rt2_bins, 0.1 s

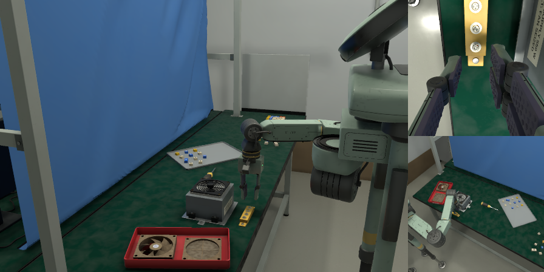R 512 -231 71, 0 0 -100, 100 -2 0, 32. Base. Camera 240 1002 712, 32 -89 -31, -94 -34 -2

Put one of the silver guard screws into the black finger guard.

0 128 128 127 129 128 128 188 128 128 128
